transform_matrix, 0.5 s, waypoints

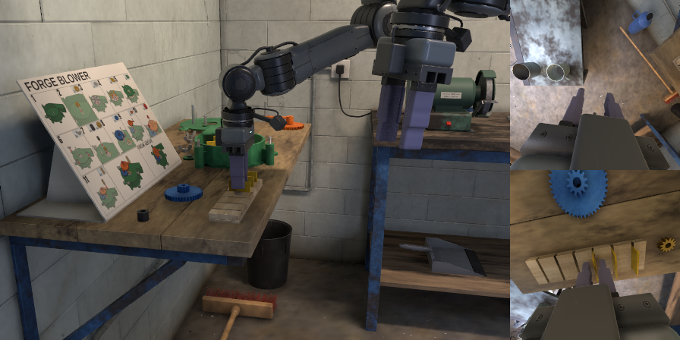R 360 -175 891, 0 0 -100, -48 -87 0, 17. L 260 243 1072, 12 1 -99, 9 -100 0, 39. Base. Camera 631 791 1217, -29 -91 -29, -95 30 0
right matrix: 0.875 -0.484 -0.005 0.360 -0.484 -0.875 0.001 -0.175 -0.005 0.002 -1.000 0.891; gripper: 0.017
left matrix: 0.989 0.087 0.122 0.260 0.086 -0.996 0.012 0.243 0.122 -0.002 -0.992 1.072; gripper: 0.039
base: 0.000 0.000 0.000

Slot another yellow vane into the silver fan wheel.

right matrix: 0.872 -0.490 0.001 0.360 -0.490 -0.872 0.002 -0.175 0.000 -0.003 -1.000 0.887; gripper: 0.000
left matrix: 0.989 0.087 0.121 0.260 0.086 -0.996 0.012 0.242 0.122 -0.001 -0.993 1.072
